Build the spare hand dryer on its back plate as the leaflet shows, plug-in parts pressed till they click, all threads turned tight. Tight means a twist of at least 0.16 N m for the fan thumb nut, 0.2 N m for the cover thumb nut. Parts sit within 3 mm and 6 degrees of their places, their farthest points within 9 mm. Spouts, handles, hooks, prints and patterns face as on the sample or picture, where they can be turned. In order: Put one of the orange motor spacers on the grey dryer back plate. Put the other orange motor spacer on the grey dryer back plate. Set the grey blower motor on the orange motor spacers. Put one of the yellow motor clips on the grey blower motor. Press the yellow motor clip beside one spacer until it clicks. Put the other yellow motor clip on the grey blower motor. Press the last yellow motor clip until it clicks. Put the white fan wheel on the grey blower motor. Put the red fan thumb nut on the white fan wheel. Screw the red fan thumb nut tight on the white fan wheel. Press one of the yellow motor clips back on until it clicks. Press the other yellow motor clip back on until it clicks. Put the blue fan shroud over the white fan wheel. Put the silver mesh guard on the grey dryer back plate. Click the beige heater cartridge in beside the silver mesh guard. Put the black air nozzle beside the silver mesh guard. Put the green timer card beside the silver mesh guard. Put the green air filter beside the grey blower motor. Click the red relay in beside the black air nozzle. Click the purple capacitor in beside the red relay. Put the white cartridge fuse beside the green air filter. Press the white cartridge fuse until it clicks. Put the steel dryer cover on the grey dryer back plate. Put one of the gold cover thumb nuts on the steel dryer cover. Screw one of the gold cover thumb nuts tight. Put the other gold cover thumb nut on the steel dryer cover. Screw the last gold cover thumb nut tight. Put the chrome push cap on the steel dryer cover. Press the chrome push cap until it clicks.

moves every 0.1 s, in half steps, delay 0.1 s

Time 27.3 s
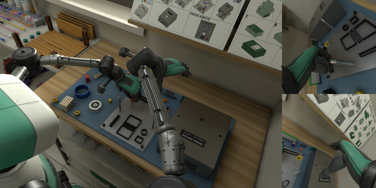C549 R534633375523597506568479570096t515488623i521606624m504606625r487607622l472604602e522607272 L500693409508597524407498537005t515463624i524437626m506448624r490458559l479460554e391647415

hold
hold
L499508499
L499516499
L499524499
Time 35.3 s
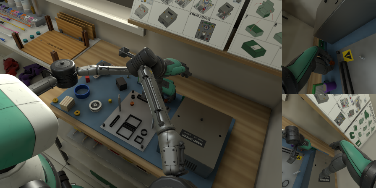C549 R534633374523597506568479570096t515488623i521606624m504606625r487607622l472604602e522607272 L541700414506597525402501520010t515467625i524439627m506444626r490460566l479461560e431652403

Lt501488496i499507497m500502498r500500497l500500497
Lt501488496i498508497m500504498l501500497
L496508501500500503500t502489497r500500497
Lt503491498i498509497r500500497l501499497
hold
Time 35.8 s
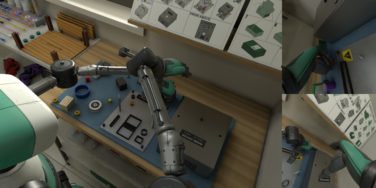C549 R534633374523597506568479570096t515488623i521606624m504606625r487607622l472604602e522607272 L541700414506597525402501520007t514463624i524438626m506445624r490460562l479461556e431652403

Lm500502499r500500497
L497506500r500500497l500500498
L497494500
L494482497r500499497l500500498e498484504
L484466477e483476514
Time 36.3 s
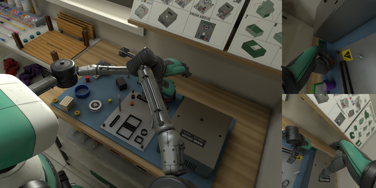C549 R534633375523597506568479570096t515488623i521606624m504606625r487607622l472604602e522607272 L540699414505597525402500520007t515464624i524438626m506445624r491460558l479460553e431650403

L467456454
L452460429501500501500i498510497r499499499l500499499
L446468419500500503500
L447478421
L455484432r500499499l500499499
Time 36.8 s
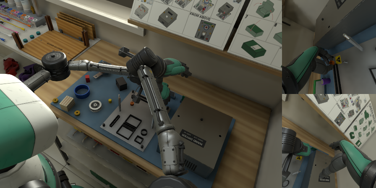C549 R534633374523597506568479570096t515488623i521606624m504606625r487607622l472604602e522607272 L530691399505597526402500520007t515464624i524439626m506445624r490458557l479459551e423646408

L471502458
L488516481e494498503
L496516496t503492497i499509497m500501500r500499500
Lt503494498i499508498m500500501l500500501
L500500500r500500501
